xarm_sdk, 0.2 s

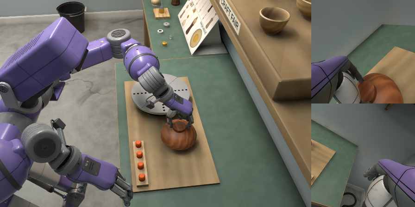R 406 -265 262, 0 0 -100, 100 0 0, 96, tips 15 -12 123, 21 106 124, 4 106 125, -13 107 122. L 587 116 97, 0 0 -100, -100 1 0, 28, tips 15 -16 124, 15 -73 125, 6 -44 67, -10 -40 59. Base. Camera 564 -655 949, -6 72 -70, 100 9 0
right.set_servo_cartesian([405.9, -265.2, 262.2, -180.0, 0.0, 90.1])
right.set_gripper_position(850)
right.move_thumb(14.9, -12.0, 123.1)
right.move_index(21.1, 105.6, 124.2)
right.move_middle(3.9, 106.3, 125.3)
right.move_ring(-12.6, 106.7, 121.6)
left.set_servo_cartesian([587.4, 116.1, 97.5, -179.8, -0.1, -90.5])
left.set_gripper_position(245)
left.move_thumb(14.9, -15.6, 124.0)
left.move_index(15.1, -72.7, 125.0)
left.move_middle(6.4, -43.9, 67.4)
left.move_ring(-10.0, -40.2, 59.5)
base.move(0.0, 0.0, 0.0)

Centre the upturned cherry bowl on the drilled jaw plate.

right.set_servo_cartesian([405.6, -265.0, 262.2, -180.0, 0.0, 90.1])
left.set_servo_cartesian([575.0, 144.4, 131.9, -179.9, -0.1, -90.5])
left.set_gripper_position(113)
left.move_thumb(16.0, -33.2, 121.1)
left.move_index(17.1, -55.8, 121.1)
left.move_middle(6.4, -43.9, 64.9)
left.move_ring(-10.0, -40.7, 57.8)
base.move(0.0, -0.1, 0.0)
